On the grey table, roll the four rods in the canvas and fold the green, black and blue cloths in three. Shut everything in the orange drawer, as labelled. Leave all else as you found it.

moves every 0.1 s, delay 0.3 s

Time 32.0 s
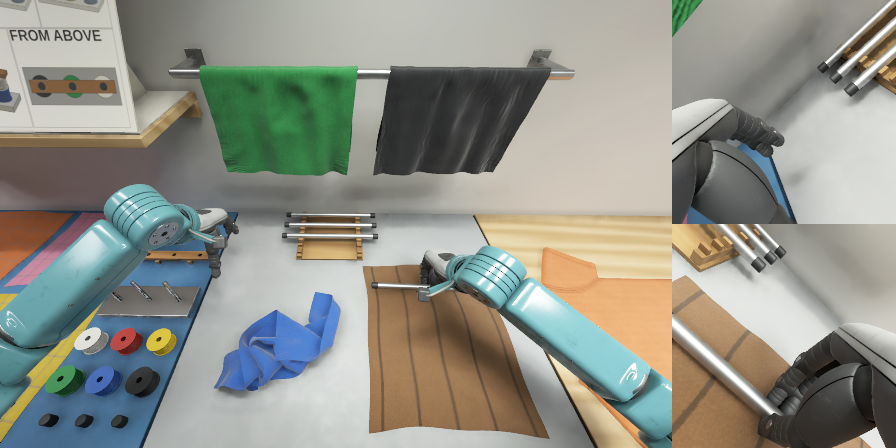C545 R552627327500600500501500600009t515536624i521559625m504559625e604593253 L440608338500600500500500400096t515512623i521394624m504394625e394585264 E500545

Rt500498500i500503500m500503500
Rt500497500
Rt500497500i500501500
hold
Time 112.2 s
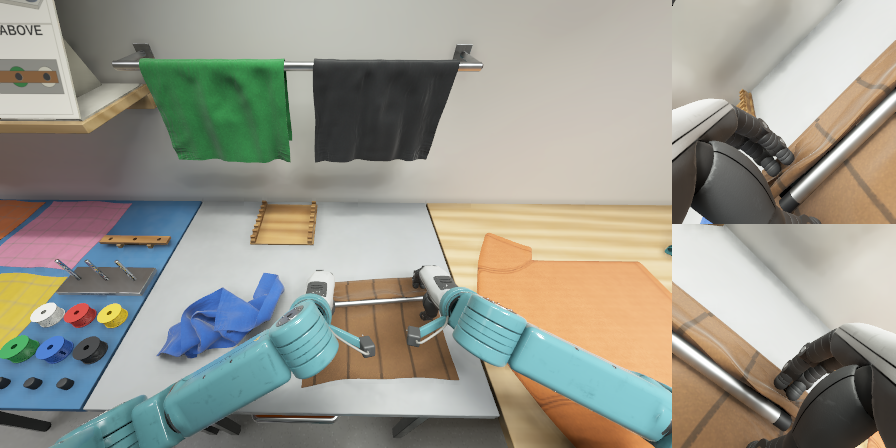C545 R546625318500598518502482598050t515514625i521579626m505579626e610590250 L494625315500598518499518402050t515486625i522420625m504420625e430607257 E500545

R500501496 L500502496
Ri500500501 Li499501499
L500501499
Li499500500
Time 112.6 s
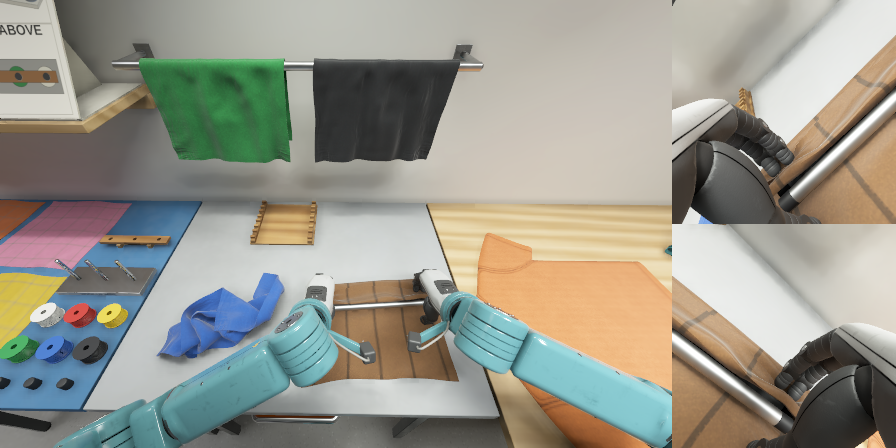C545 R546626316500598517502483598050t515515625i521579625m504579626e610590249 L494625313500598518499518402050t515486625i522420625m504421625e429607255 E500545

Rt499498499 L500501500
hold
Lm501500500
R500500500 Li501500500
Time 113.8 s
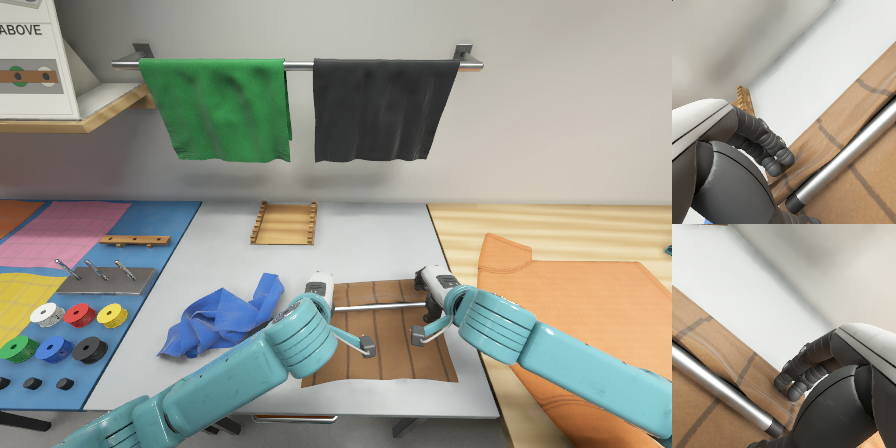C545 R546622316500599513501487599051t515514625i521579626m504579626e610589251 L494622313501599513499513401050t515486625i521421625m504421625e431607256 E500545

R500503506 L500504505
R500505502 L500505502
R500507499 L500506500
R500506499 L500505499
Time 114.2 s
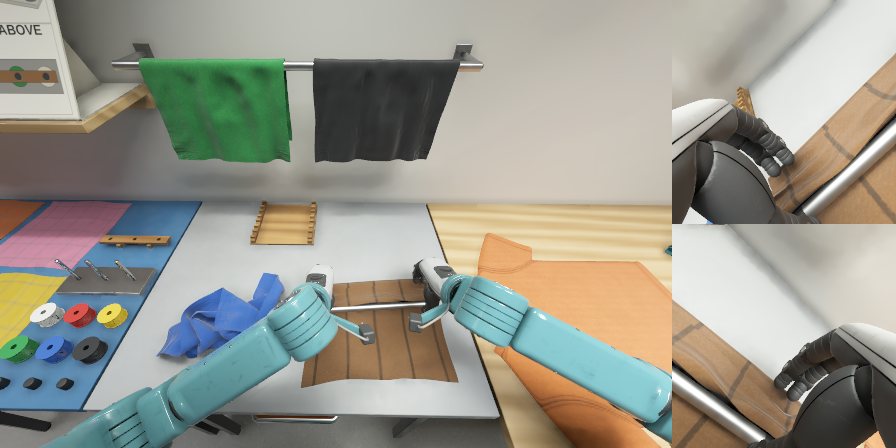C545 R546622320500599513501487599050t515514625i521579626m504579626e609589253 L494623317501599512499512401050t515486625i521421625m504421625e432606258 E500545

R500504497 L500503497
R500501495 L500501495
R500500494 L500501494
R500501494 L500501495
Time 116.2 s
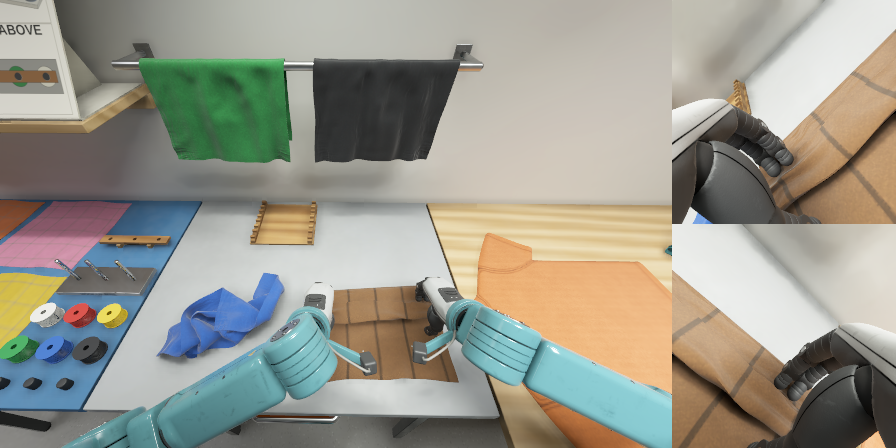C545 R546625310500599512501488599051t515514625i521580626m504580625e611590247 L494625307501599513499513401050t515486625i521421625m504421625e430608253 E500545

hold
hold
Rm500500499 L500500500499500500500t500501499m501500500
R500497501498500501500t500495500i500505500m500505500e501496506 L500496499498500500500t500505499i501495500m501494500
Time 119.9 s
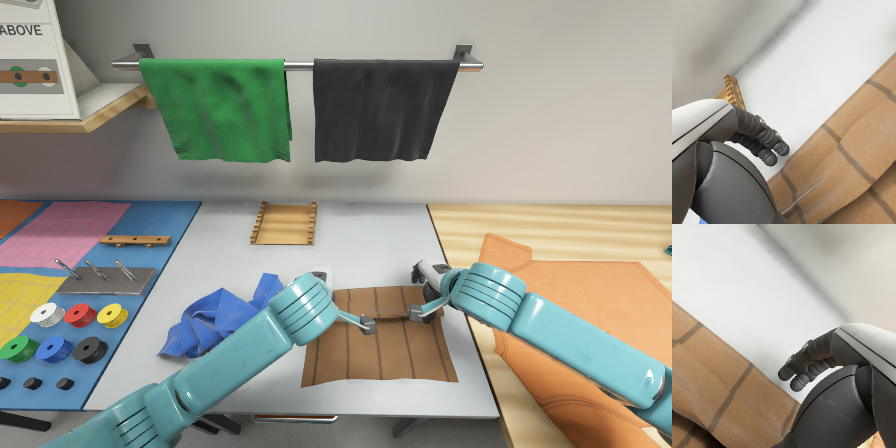C545 R546623319500600502501498600074t515501625i521591626m504591625e608589255 L494623315500600502499502400073t515496624i521409625m504408625e434606260 E500545

R500502489501500499500t500503500i500498500m500499500 L500502491
R500504492t500500499i500501500m500501500 L500504494501500500500
R500505496t500501500i500499500m500499500 L500505497
R500506498t500505500i500496500m500498500 L500506499
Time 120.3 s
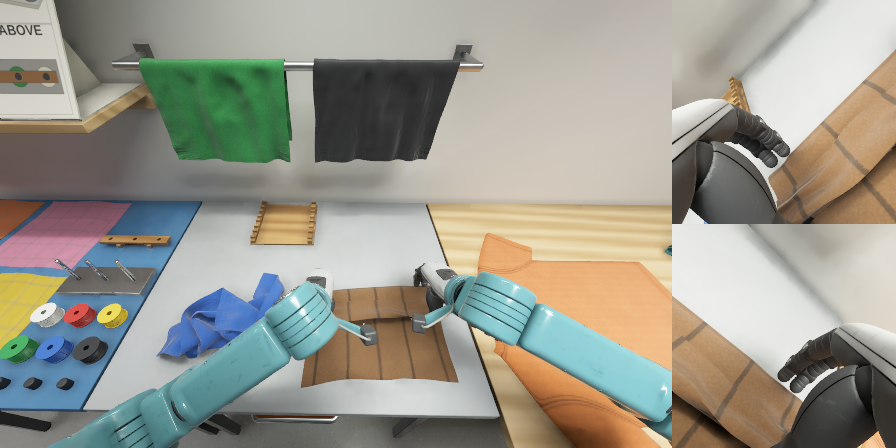C545 R546622315500600504501496600073t515502625i521590626m504589625e609589254 L494622312500600504499504400072t515496624i521410625m504409625e434607258 E500545

R500506499t499500500i500501500m500501500 L500506499
R500504498t500499500i500501500 L500504497
R500502496 L500502496
R500501495e503498499 L500501495
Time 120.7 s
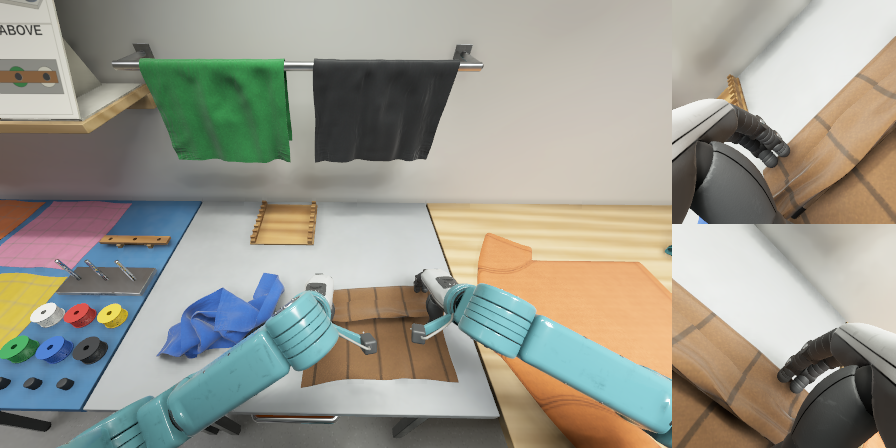C545 R546624313501600505501495600068t515505625i521588626m504589625e610589251 L494624310500600505499505400072t515496624i521410625m504409625e433607256 E500545

R499501495e503498500 L500501494
R500500495 L500501494
R500500494 L500500495
R500500494 L500500495
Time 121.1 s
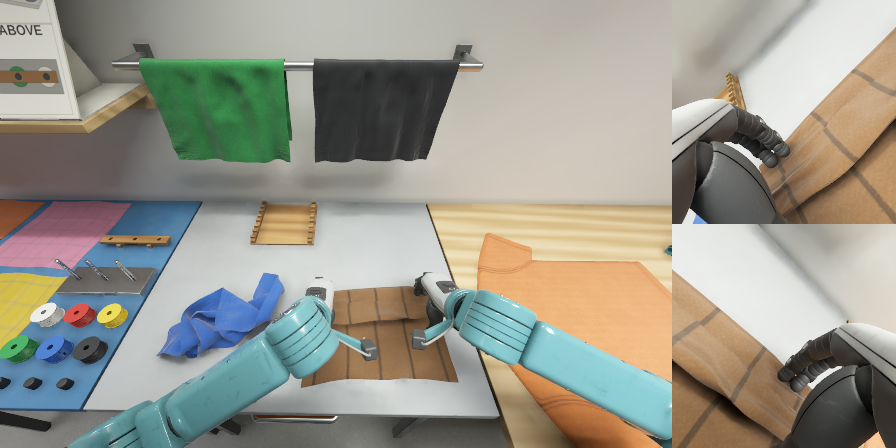C545 R546625311500600505501495600072t515503625i521590626m504590625e610589251 L494624308500600506499506400072t515496624i521410625m504409625e432608255 E500545

R500500494 L500500494
R500501494 L500500494
R500501494 L500500494
R500501494 L500501494
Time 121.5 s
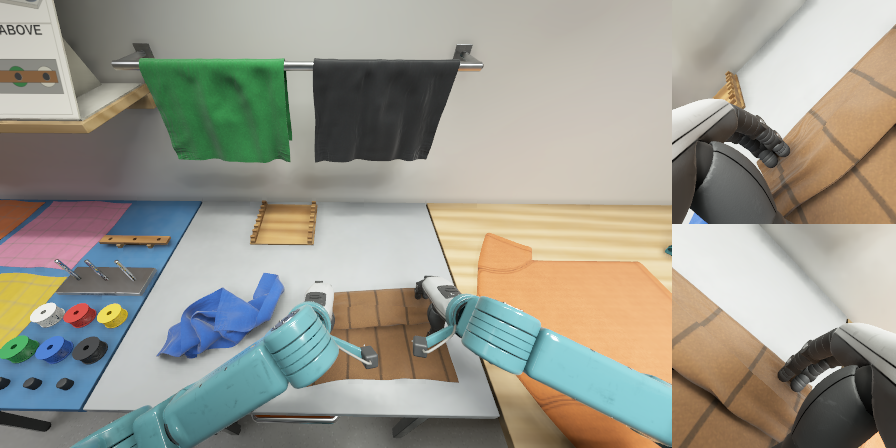C545 R546624309500600505501495600072t515503625i521590626m504591625e611589250 L494625306500600505499505400072t515496624i521409625m504409625e432608254 E500545

R500501494 L500501495i499501500
R500501495m500499501 L500501495
R500500495 L500501494
R500499495 L499500495499500500500m499502501
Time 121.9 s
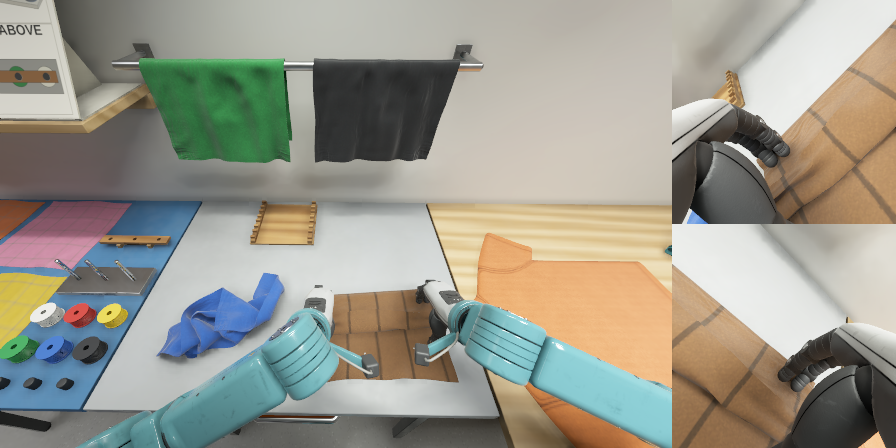C545 R546624307500600505501495600072t515503625i521590626m504591625e611589248 L494624304500600506499506400072t515496624i521409625m505409625e432609252 E500545

R500496498 L499496498
R500492500 L500492500i501500500
R500490501 L501490501
R500490501 L500491501m500499500
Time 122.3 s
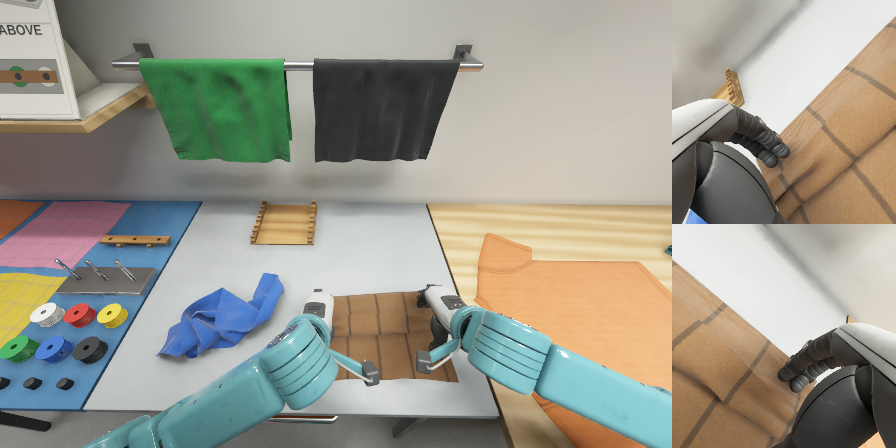C545 R546624304500600505501495600072t515503625i521590626m504590626e612589247 L494624301500600505499505400072t515497624i520410625m504410625e432609251 E500545

L500494501
R500498501
hold
hold
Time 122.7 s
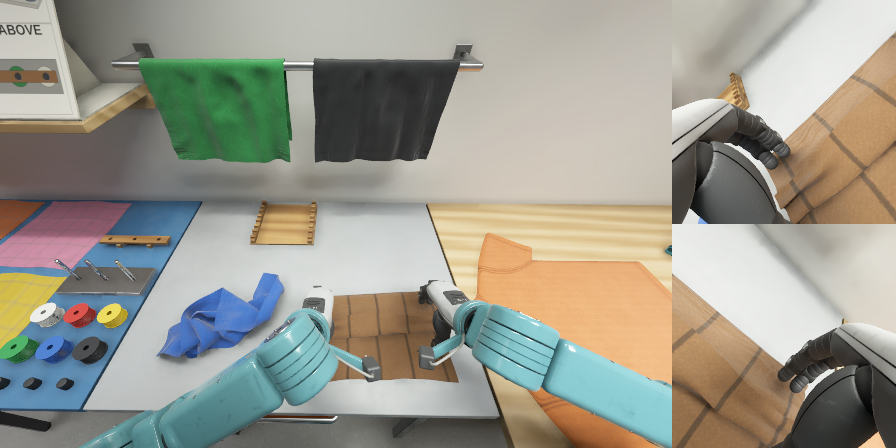C545 R546620305500600505501495600072t515503625i521590626m504590626e612589249 L494620302500600505499505400072t515497624i521410625m504410626e433609253 E500545

R500500505499501501500t500496500i500504500m500504500 L500500505499500500500t500502500i500497500m501498499e499498506
R500500509t500492500i500509500m500509500 L500500509t500508500i500492500m501492499
R500500511498500500500 L500501511498500500500t500509500i500491500m500491500
R500500511m500505499 L500500511
R500500511498500500500 L500500511498500500500
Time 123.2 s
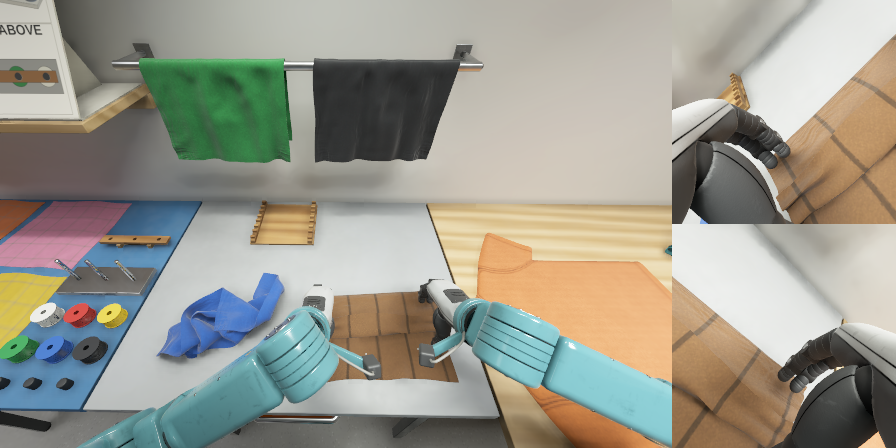C545 R546620306500600505501495600073t515502625i521591626m504591626e612589249 L494620302500600504499504400073t515497624i521410625m504409626e433609254 E500545

R500501511 L501500511
R500501511498500500500 L501500511499500500500
R500501511 L500501510499500500500
R500503507499500500500 L500504507499500500500
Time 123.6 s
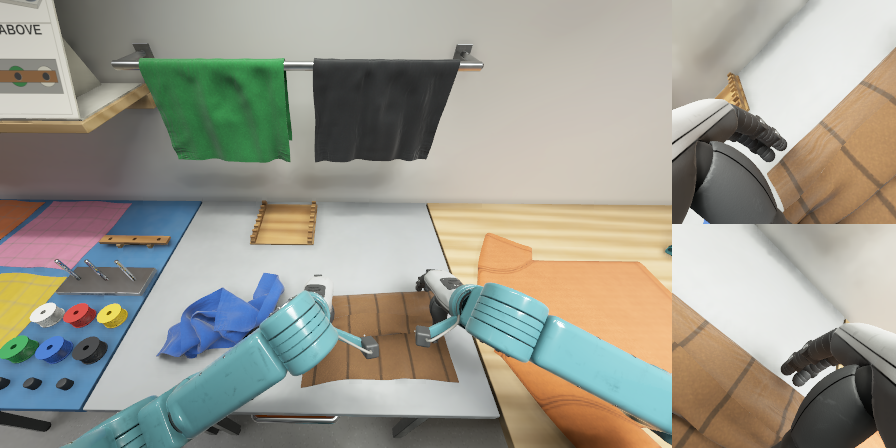C545 R546620310500600502501498600089t515495625i521599626m504599625e610589252 L494620307500600502499502400090t515506624i521401625m504401626e434607257 E500545

R500505503 L500506504
R500507501 L500507501
R500508500 L499507500
R500508500 L500508500
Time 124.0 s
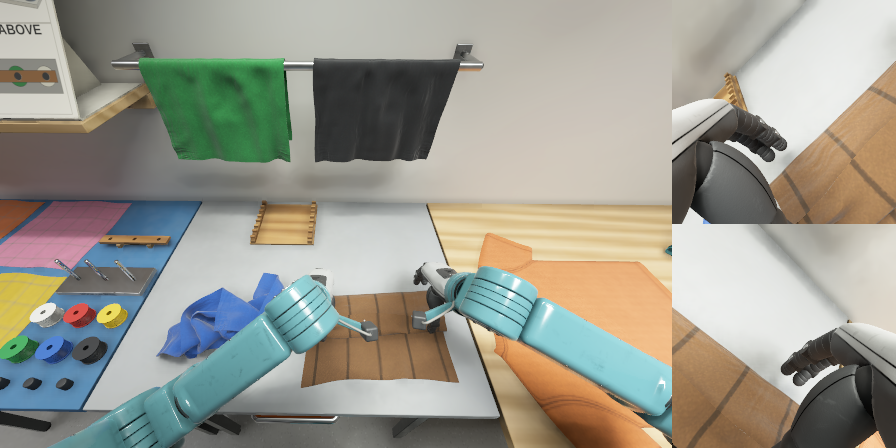C545 R546621314500600500501500600089t515495625i521599626m504599625e609589255 L494621311500600500499500400091t515506624i521401625m504400626e435607258 E500545

R500508500 L500508500499500500500
R500508500 L500508500
R500507500 L500507500
R500504500 L500504500
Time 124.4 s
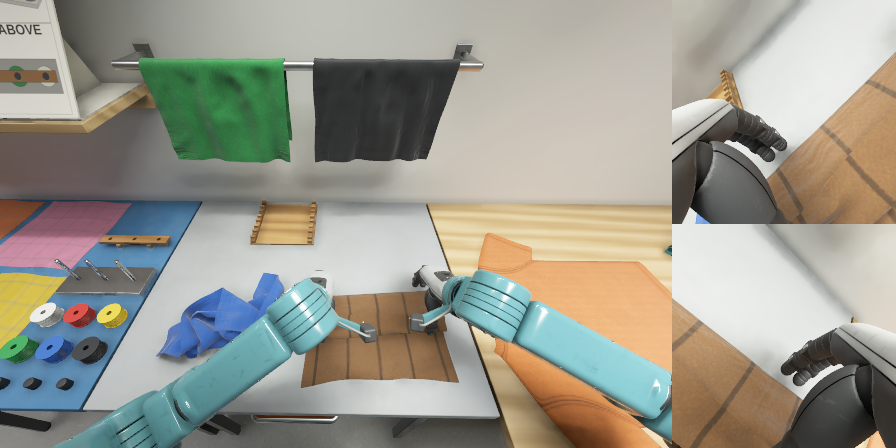C545 R546624314500600500501500600089t515495625i521599626m504599625e608589254 L494624311500600500499500400091t515506624i521401625m504400626e435607257 E500545

L500501500
hold
hold
R500500500499500500500t500501500m500499500 Lt500497501i500502501
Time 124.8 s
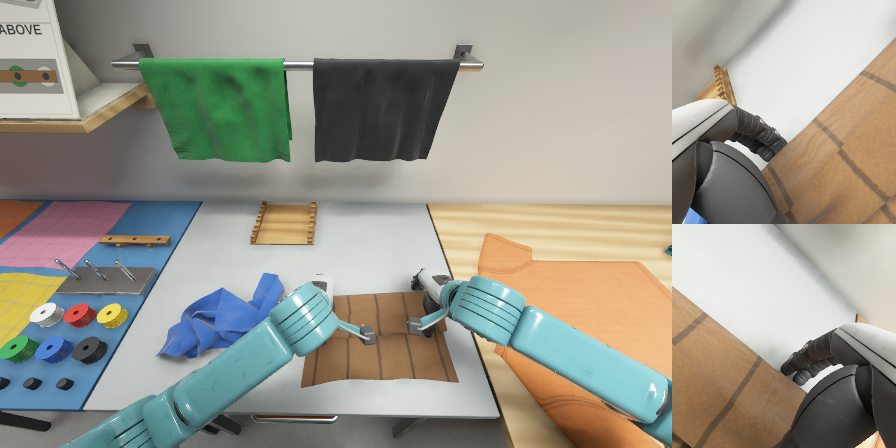C545 R546627315500600500501500600089t515495625i521599626m504599625e608590253 L494627311500600499499499400091t515506624i521401625m504400626e434608256 E500545

R500500501t500505501i500497501m500498500 L500500501t500493501i500504501m500502500
R500500502t500503500i500496500m500497500 L500500502t500497500i500503500m500504500
Rt500502500i500498500m500499500 Lt500497500i500501500m500501500
R500500501t500499499i500502499m500498500 L500500501t500501499i500499499m500501499
R500500502t500502499i500497499m500496500 L500500501501500500500t500497500i500503500m500505500
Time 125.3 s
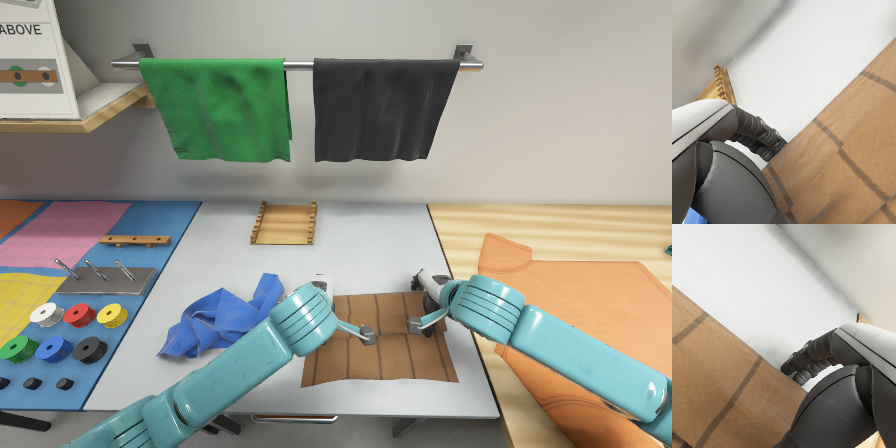C545 R546627315500600499501501600087t515496625i521599626m504598625e608590253 L494627311500600499499499400087t515503625i521402626m504401626e434608256 E500545

Rt500503500 L500500502m500505500
R500500501t500505500i500495500m500495500 Li500501500m500501500
R500500501m500499500 L500500501t500494500i500503500m500501500
Rt500507500i500496501m500498500 L500500501t500496500i500503500m500504500
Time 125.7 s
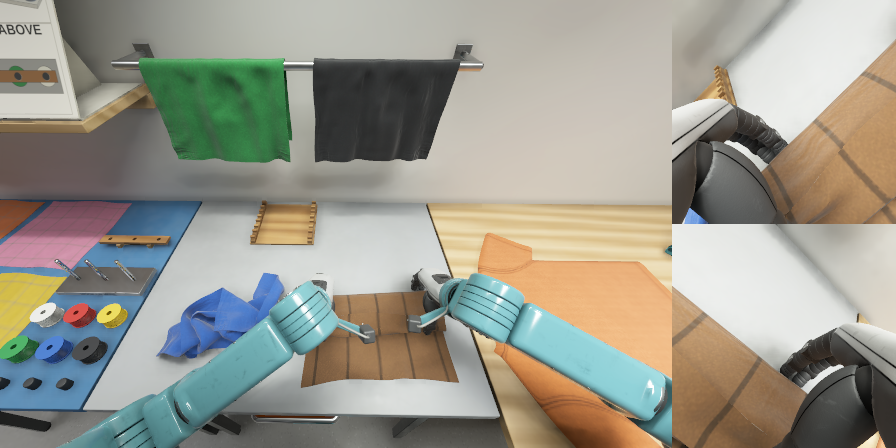C545 R546627315500600499501501600082t515499624i521596625m504595625e608590253 L494627312500600499499499400082t515501624i521404626m504404625e434607256 E500545

R500500501t500509500i500495500m500497500 L500500502i500504500
R500500502i500495500m500496500 Lt500498500i500504500m500505500
Rt500506500i500495500m500496500 L500500501
R500500501t500506500i500495500m500495500 L500500501t500497500i500501500m500501500
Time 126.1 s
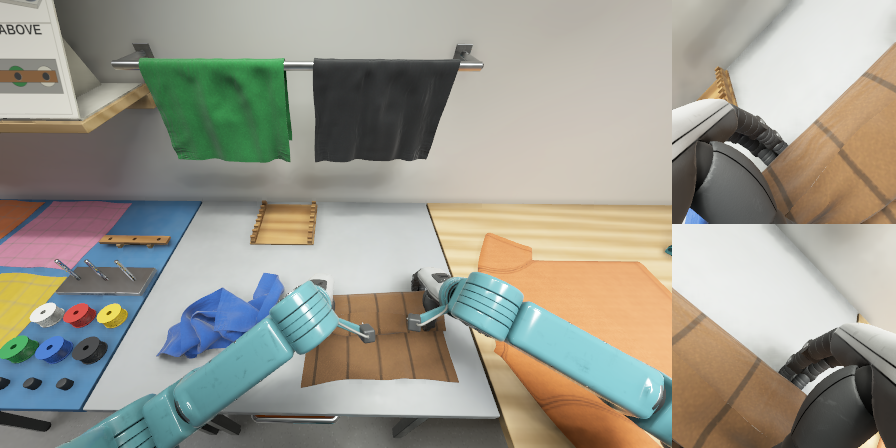C545 R546627316500600499501501600072t515504624i521591626m504592625e608590253 L494627313500600500499500400073t515496625i521408626m504408625e434607257 E500545

R500500501t500506500i500495500m500495500 L500500502t500493500i500503500m500502500
R500500502t500504500m500496500 Lt500492500i500504500m500503500
Rt500503500 Lt500492500i500504500
Rt500502500i500498500 Lt500493500i500505500m500504500
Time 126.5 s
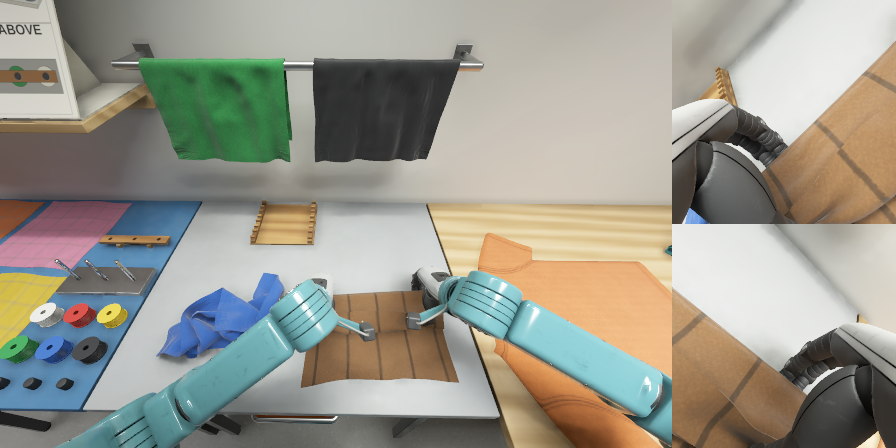C545 R546627316500600499501501600059t515512625i521585626m504587625e608590254 L494627313500600500499500400067t515494625i521412626m504412625e434607257 E500545

Lt500496500i500504500
Rt500501500i500499500 Lt500497500i500503500
Lt500498500
Rt500502500 Lm500502500
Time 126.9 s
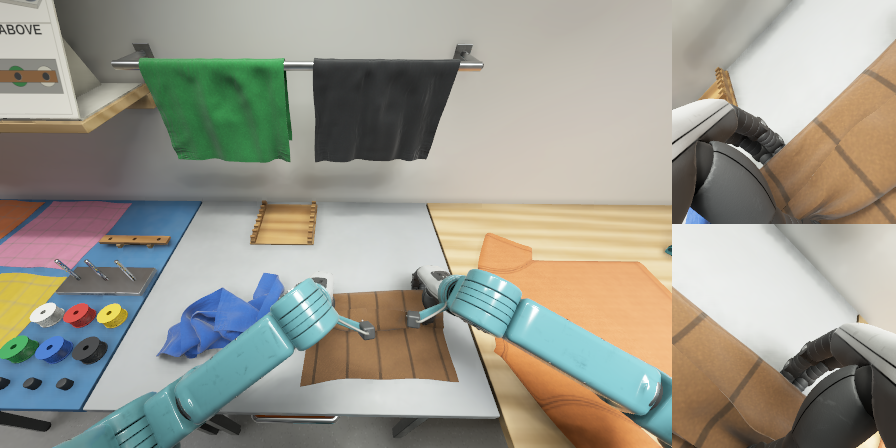C545 R546627317500600499501501600058t516511625i521584626m504585625e607590254 L494627314500600500499500400058t515488625i521414626m504415625e434607257 E500545

Rt500506500i500496500m500497500 L500500501t500494500i500505500m500503500
Rt500508500i500495500m500496500 L500500502499500500500t500493499
R501500501t500508499 Lm500503499
L500500501t500492499
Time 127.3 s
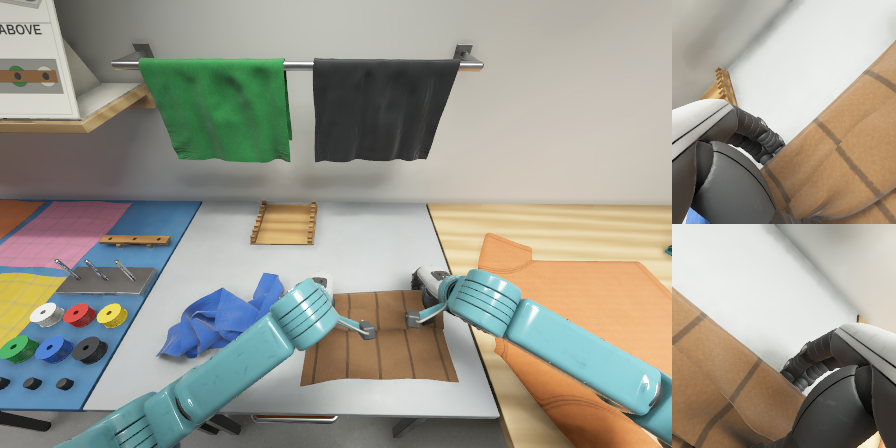C545 R546627317500600499501501600058t516511625i521584626m504585625e607590254 L494627314500600500499500400058t515489625i521415626m504416625e434607257 E500545

R500500502 L500500501i500505499m500504499
R500500502 L500500502
R500500502t500509499i500495499m500496499
L500500502i499506500m500504500
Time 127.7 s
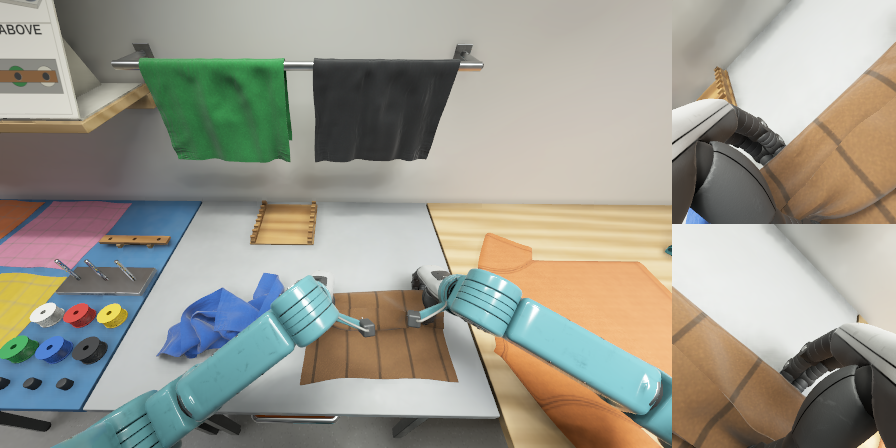C545 R546627317500600499501501600057t516511625i521583626m504584626e608590254 L494627314500600499499499400057t515488624i521416626m504417625e435607258 E500545

R500500501
R500500502 L500501502
R500500502e502497502 Lt500491500i500505500
R500500502 L500500502
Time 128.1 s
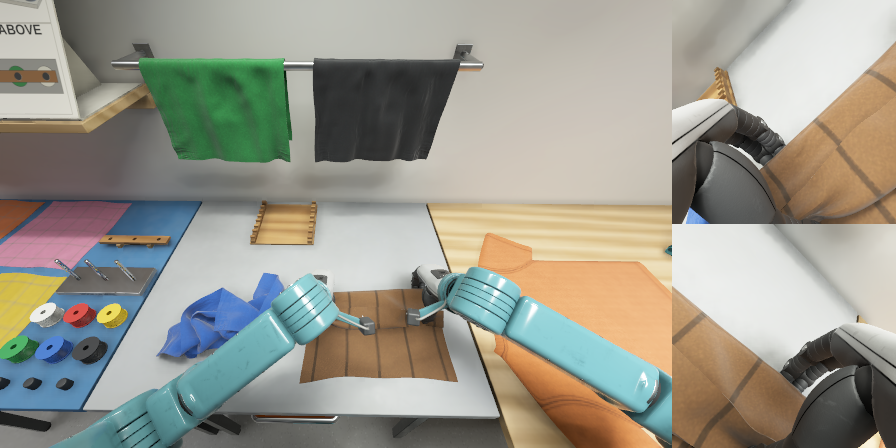C545 R546627318500600499501501600057t516511624i521582625m504583625e607590254 L494627315500600499499499400057t515489624i521416625m504417625e435607258 E500545

hold
R500500502500499500500m500496500 L500501502
hold
R500500502 L500500502
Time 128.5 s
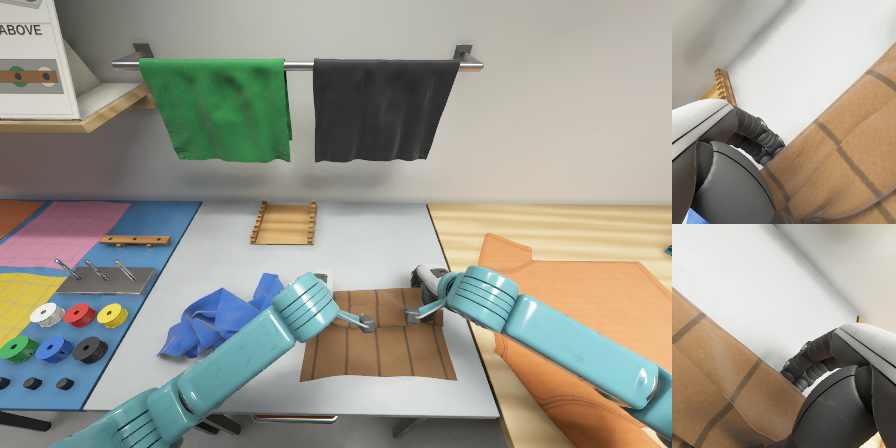C545 R546627318500600499501501600057t515511624i521582625m504583625e608589255 L494627316500600499499499400057t515489625i521417625m504418625e435607258 E500545

R500500502
L500501502
R500500501
hold
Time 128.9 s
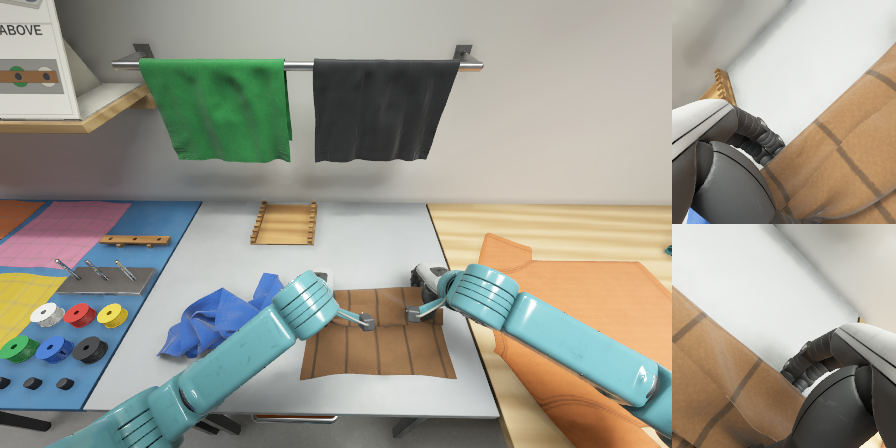C545 R546627319500600499500501600057t516511624i521582625m504583625e608589256 L494627316500600499499499400057t515489625i521417625m504418625e435606259 E500545

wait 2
Rt500513499i500493500m500495499 Lt501487499i500508500m500505500
Rt501517499i500490500m500493499 Lt501483498i500510499m500506499
R500501500t501518498 Lt501482498
Li500510499
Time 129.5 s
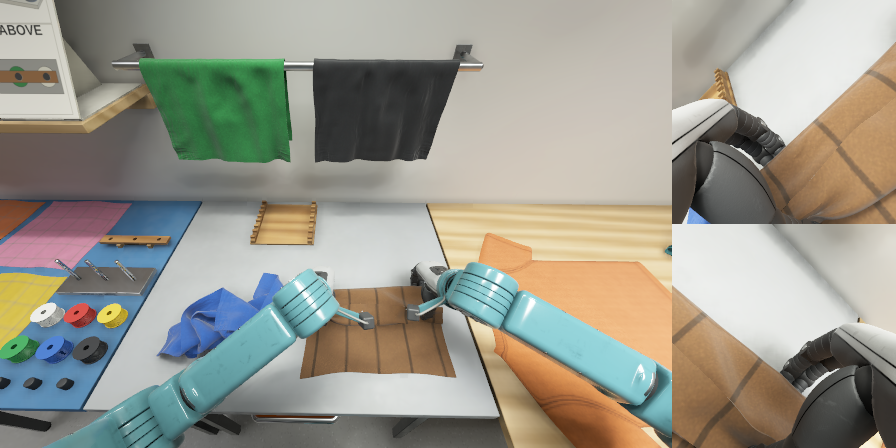C545 R546627319500600499500501600057t515511624i521582625m504583625e607589256 L494627317500600499499499400057t515489625i521417625m504418625e435606259 E500545

Ri499490499 L500501500m500506499
hold
hold
hold
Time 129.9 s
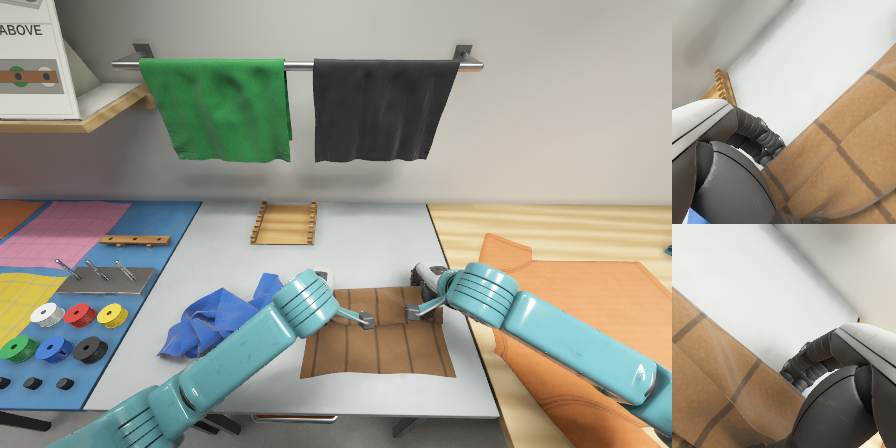C545 R546627319500600499500501600056t515511624i521582626m504583625e607589256 L494627317500600499499499400056t515489625i521417625m504418625e435606259 E500545

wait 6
R500501500
R500500500500501500500t501512499i500494499m500496499 L500500500t500488499i500507500m501503500
Rt500502500i500501500m500501500 L500499500500501500500t500498500i500501500m500498500
R500499500t500498500i500503500m500502500 L500498500t500502500i500499500m500498500
R500497500t500497500i500505500m500503500 L500495501t500504500i500498500m500497500
R500493500t500496500i500504500m500503500 L500492500t500504500i500498500
R500490500501500500500t500498500i500502500m500501500 L500491500501500500500
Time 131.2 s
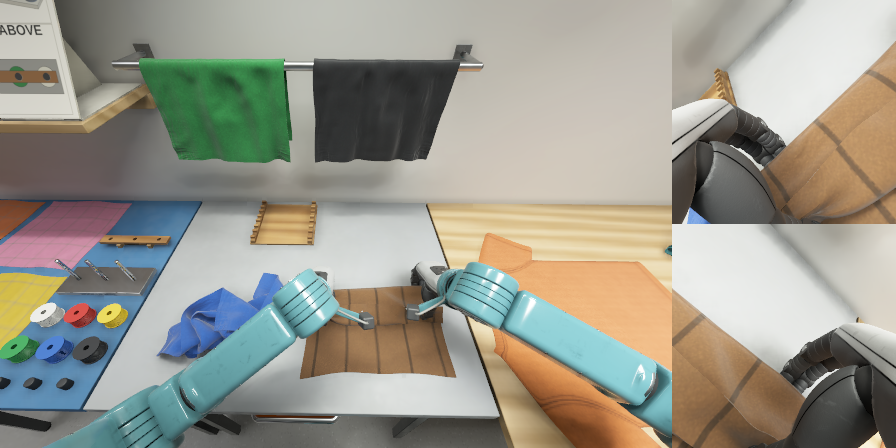C545 R546627319500600499501501600056t515511624i521581625m504583625e607589256 L494627317500600499499499400057t515489625i521416625m504417626e435606259 E500545

R500490500 L500491500t500501500e499498505
R500491500501500500500 L500491500501500500500e499497505
R500492500501500500500t500504500i500497500m500497500 L500491500501500500500t500498500i500503500m500503500e500498504
R500494500t500509500i500491500m500492500 Lt500492500i500509500m500509500
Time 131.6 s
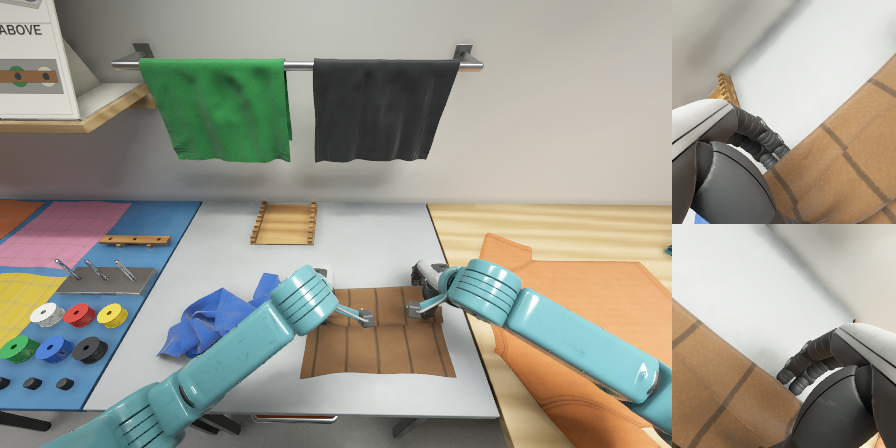C545 R546624319500600499501501600064t515508624i521586625m504586625e607589256 L494624317500600499498499400063t515492625i521414625m504414626e435606260 E500545

Rt500513500i500488500m500488500 L500498500t500489500i500512500m500512500
Rt500511500i500488500m500488500 Lt500489500i500512500m500512500
R500499500t500499500i500499500m500499500 L500499500t500490500i500505500m500506500
R500499500501500500500t500504499i500497499m500499499 Lt500496500i500505500m500505500
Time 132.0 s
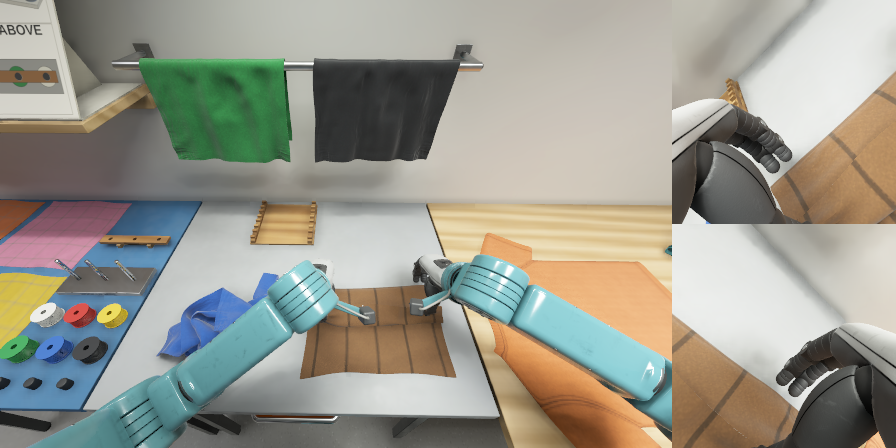C545 R546621319500600501501499600057t515511624i521583625m504583625e608588257 L494621317500600501498501400058t515490625i521417625m504418626e435605262 E500545

Rt500501500i500498500m500497500 Lt500497500i500504500
R500500500t500504500i500496500 L500500501501500500500t500498499i500502499m500502499
Rt500503500i500497500m500496500 L500499501t500491498i500506499m500504499
Rt500503500m500499500 Lt500498500i500501500m500501500
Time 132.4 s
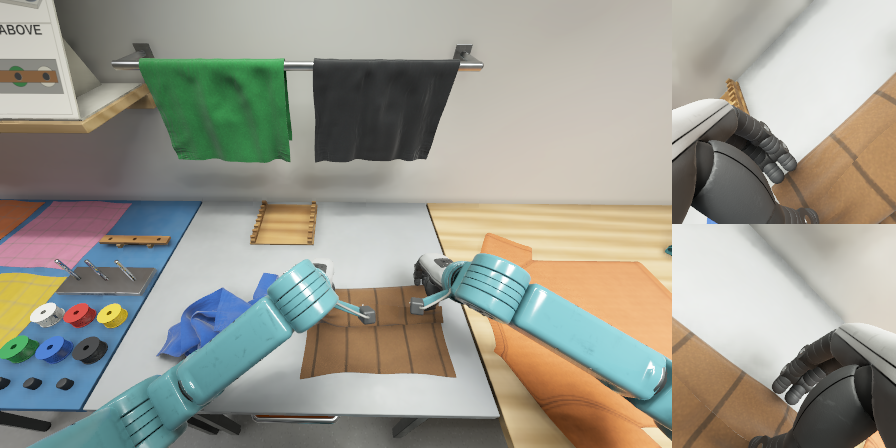C545 R546620319500600501501499600042t515518624i521574625m504575625e608588257 L494620317500600500498500400035t516478625i521428625m504429626e435605262 E500545

R500500501t501509498i500495499m500498499 Lt500494499i500504500m500502500
R500499501t500499500i500501500m499500500 Lt500502501i500498501m500499501
Rt500504500i500498500m500498500 Lm500499500
Rt499498501i500501501m500500501
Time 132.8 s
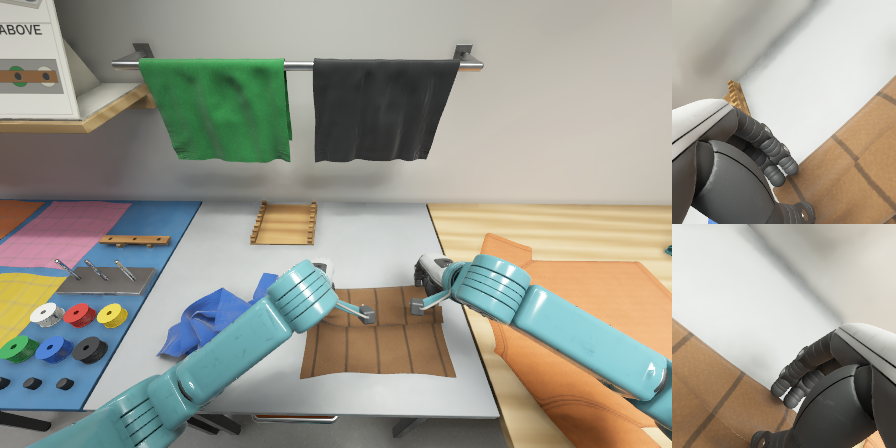C545 R546620319500600501501499600032t515523624i521570625m504570625e608588257 L494620317500600501498501400025t516473624i521433625m504433625e435605262 E500545

Rt500504500i500498500m500499500 Li500499500
Rt500498500i500501500
hold
R499500500t500497500i500502500m500501500 L501499500t500498500i500502500m500502500
R496500499498500500500 L505500501498500500500t500495499i500504499m500501500
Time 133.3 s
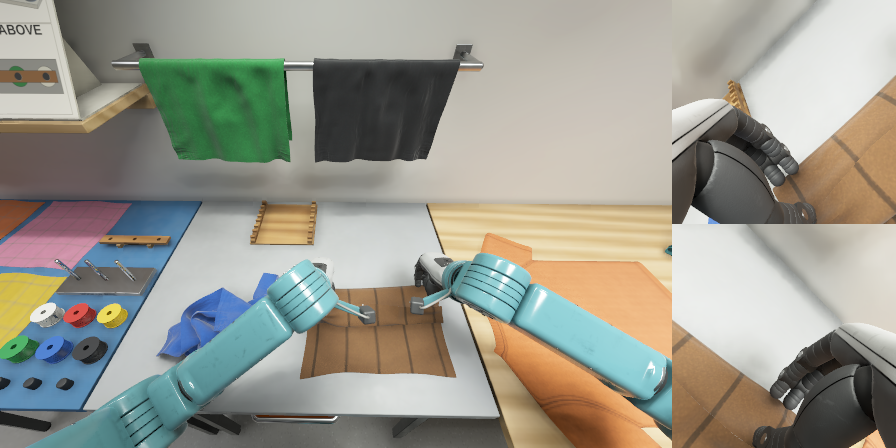C545 R546620320500600501501499600027t515527624i521568625m504569625e608588257 L494620317500600501498501400028t515475625i521432626m504431625e435605262 E500545

R493501498497500499500 L508500502496499500500t500498500i500502500m500502500
R493502498497500499500 L508501503496499500500
R494503499497500500500 L505502502497500500500
R497504500 L503504501498500500500
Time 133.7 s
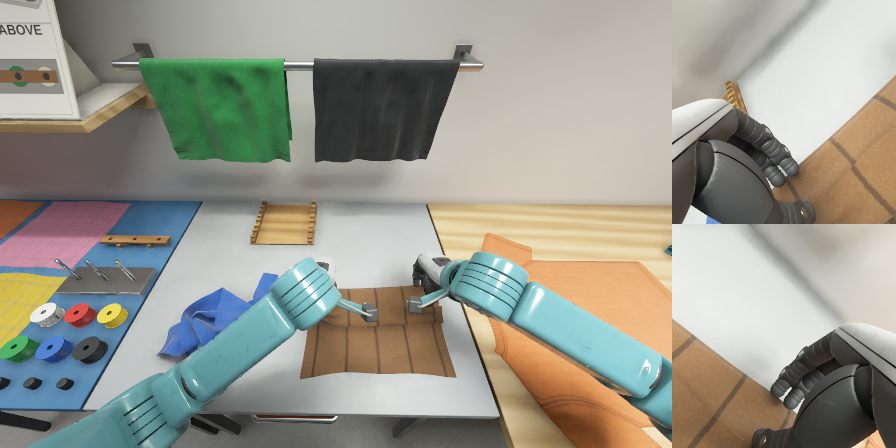C545 R545620319500600500501500600031t515524624i521570625m504570625e607588258 L496620317500600499498499400024t516472624i521434625m504433625e437605262 E500545

R499505500 L501505501498500500500
R500505500499500500500 L500505501498500500500
R500505500 L500505500498500500500
R500505501 L500505500498500500500
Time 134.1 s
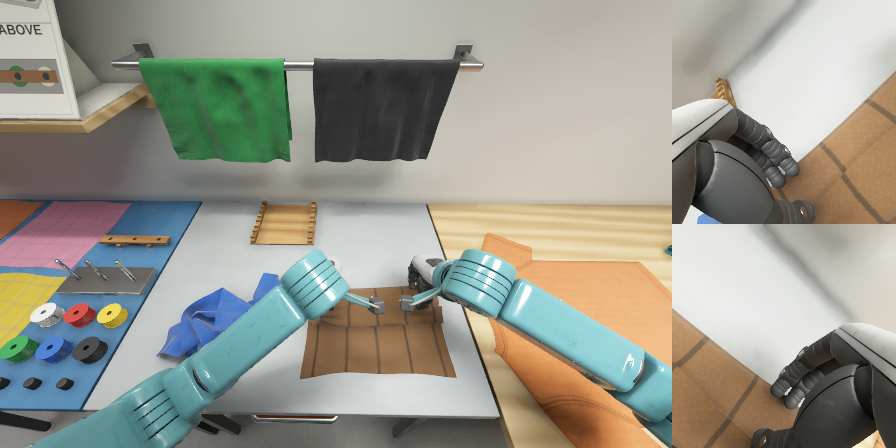C545 R543621319500600496501504600031t515524624i521570625m504570625e604589260 L498621318500600495499495400024t515472625i521434626m504434625e440604264 E500545

R500505500499500500500 L500505500498500500500
R500503500
L500502500
hold
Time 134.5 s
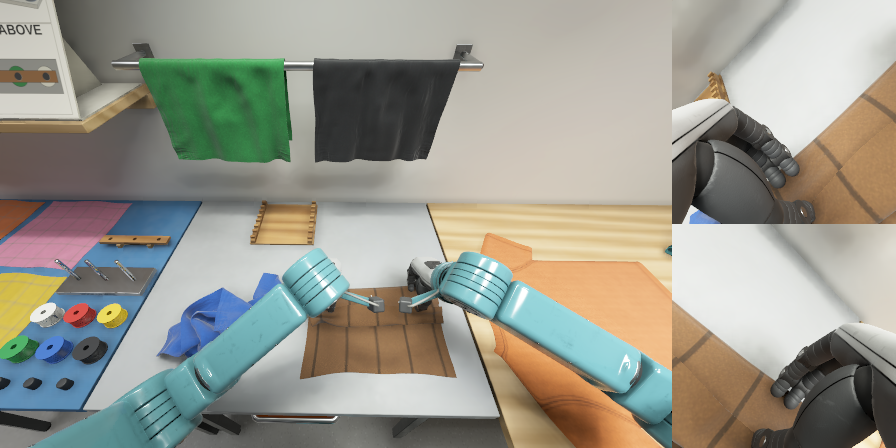C545 R543623319500600495501505600031t515524624i521570625m504570625e604590259 L498623318500600492499492400024t515472625i521434625m504434625e440604264 E500545

Ri500501501
R500502499500500500500t500498500i501503501m501503500 Lt500502500i500496500m500498500
R500503498502500500500i501504501 L500502499500500500500m500497500
R500504497505500500500t500497500i501505500m500503500 L500502497501500500500t500503500i500495500
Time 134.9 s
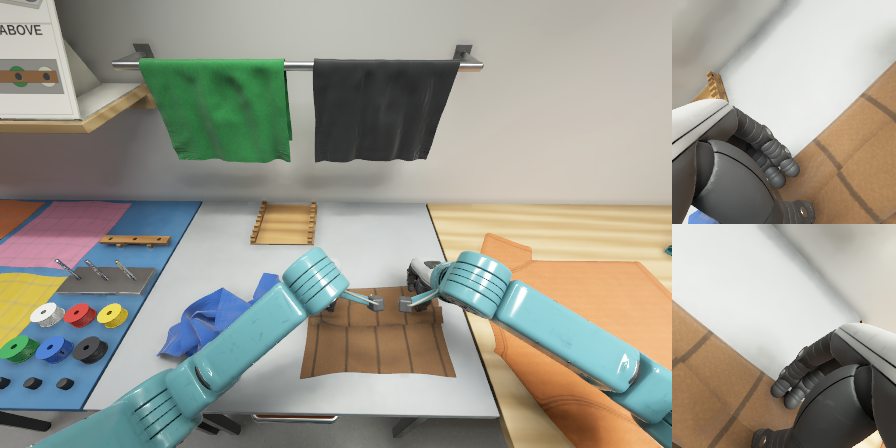C545 R543624319500600495501505600030t515524624i521569625m504570625e604590259 L498623318500600492499492400023t515472625i521435625m504434625e440604264 E500545

R500505495507500500500t500497501i500504500m500503501 L500503496502500500500t500503500i500496501m500496501
R500503495510500500500t500497500m500503500 L500501497504500500500t500503500i500498500
R500503495511500500500t500496500i499502500m500503500 L500501497505500500500t500503500i500498500m500497500
R500503496511500500500 L500501496506500500500i500499500
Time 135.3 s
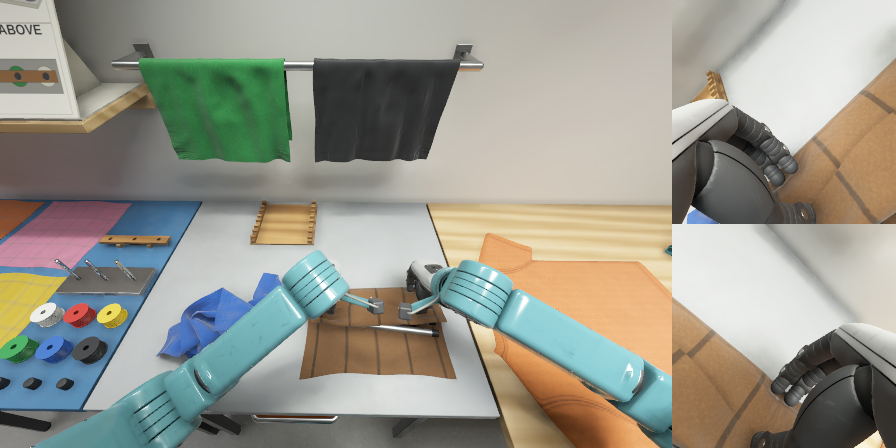C545 R543624318500600500501500600037t515522624i522574626m504573625e605590258 L498624317500600493499493400029t515475625i521430625m504431625e440604263 E500545

R500502497t500494500i500503500m500504500 L500502496508500500500t500505500i500497500m500497500
R500501497t500496500i500502500m500502500 L500503496510500500500i500498500m500498500
R500501498t500494500i500504500m500504500 L499505495511500500500t500507500i500496500m500496500
R500500498499500500500i500502500m500502500 L500504496510500500500i500498500m500498500
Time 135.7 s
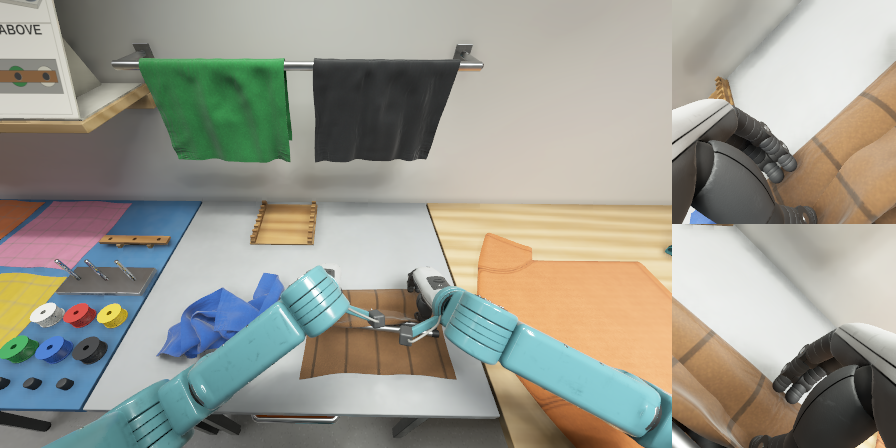C545 R543626317500599515501485599043t515518624i521576626m504576625e607592251 L498624316500600501499501400035t515477624i521428625m504428625e438606261 E500545

R500500498t500493500i500504500m500504500 L500503497t500507500i500496500m500494500
R500500498499500500500i500502500m500502500 L500502498m500496500
R501500498498500500500t500493500i500504500m500504500 L500501498t501508500i500495500m500493500
R500500498 L500501498499500500500m500497500
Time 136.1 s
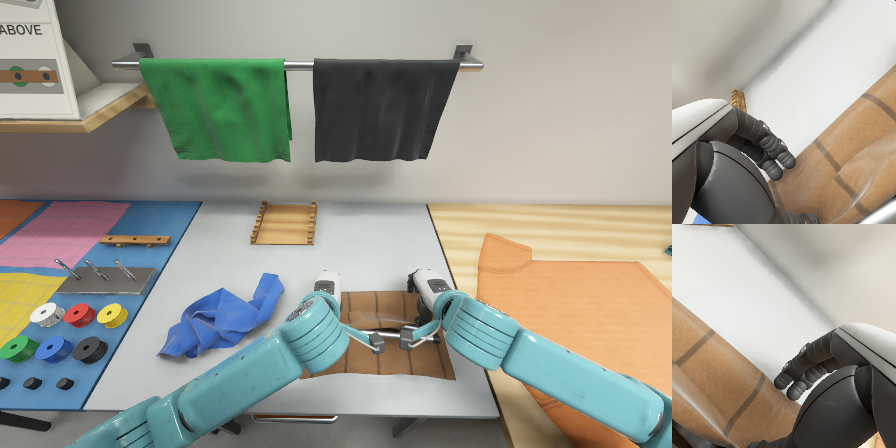C545 R543626316500599515501485599051t515513624i521580626m504580625e607592251 L498625315500599515499515401044t515483624i521425625m504425625e434608256 E500545

R500500498t500493500i500504500m500504500 L500501498t500505500i500494500m500497500
R500500498499500500500m500503500 L500500498498500500500t500501500i500494500m500498500
R500500498t500494500i500504500m500504500 L500500498t500501500i500493500m500497500
R500500498i500504500m500504500 L500500498t500501500i500497500m500497500
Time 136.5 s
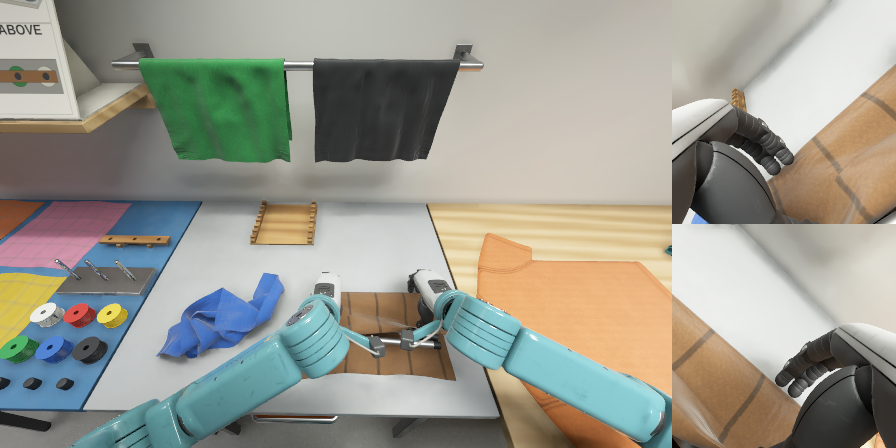C545 R543626315500599513501487599062t515507624i521584626m504584625e607592251 L498625314500599515499515401056t516490624i521420625m504419625e434608255 E500545

R500500497499500500500t500495500i500504500m500504500 L500500497499500500500t500502500m500497500
R500500497t500495500i500504500m500504500 Lt500502500i500499500m500497500
R500500498i500503500m500503500 L500500498499500500500t500503500i500498500m500496500
R500501498499500500500t500499500e502497502 L500500498
